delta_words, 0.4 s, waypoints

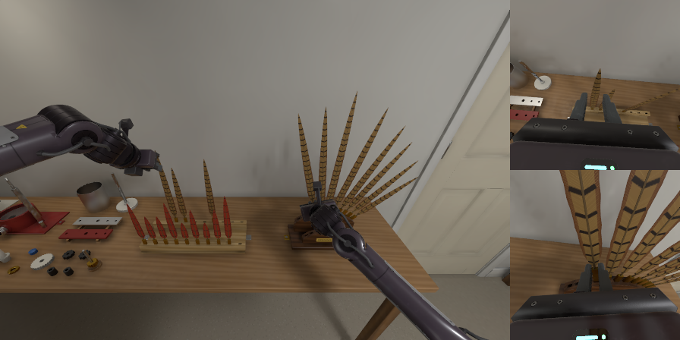R 223 486 542, 15 49 86, 96 -27 -1, 11. L -339 323 537, 0 71 71, 100 0 0, 28. Base. Head 0 31. Camera 650, 0 52 85, 100 0 0

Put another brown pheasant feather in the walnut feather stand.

R right 3 down 8 away 3 ccw 1 close 4 L right 1 down 14 away 33 tipaway 0 B500500500
